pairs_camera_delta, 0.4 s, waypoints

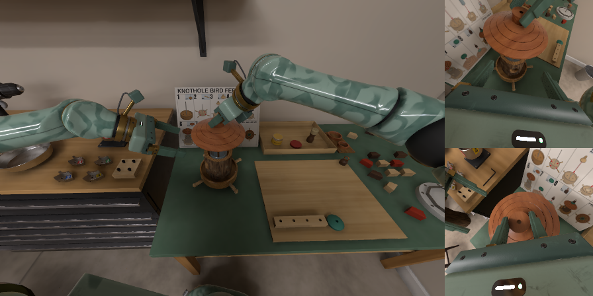R -15 -88 464, -53 26 81, 59 -57 57, 41. L -132 -21 442, 77 20 60, 34 67 -66, 100. Base. Camera 554, 0 -72 -70

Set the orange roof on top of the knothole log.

R: position x=+0 y=+9 z=+11 rotation rx=-1.3 ry=-0.8 rz=+0.9 grip=-40 | L: position x=+0 y=+0 z=+0 | base forward=+0 left=+0 turn_left=+0.0
